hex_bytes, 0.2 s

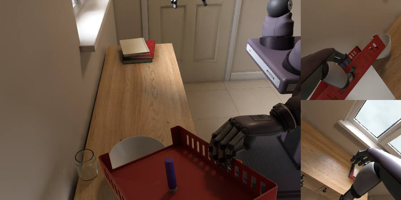R 168 337 1230, 0 100 0, -100 0 -4, 114, tips 15 -24 137, 21 109 141, 4 109 141, -13 110 136, -28 111 118. L 169 501 454, -46 84 -29, 89 45 -13, 0, tips 22 -56 130, 25 -72 143, 4 -57 144, -13 -52 137, -27 -53 121. Camera 694, -2 57 82, 100 3 0

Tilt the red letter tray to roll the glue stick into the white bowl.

8008008008008008000008008008008008008008008008008008008008008008007AA71277778D6E7958FFF7E87FA7FA8008008008008008008008008007FC80E800
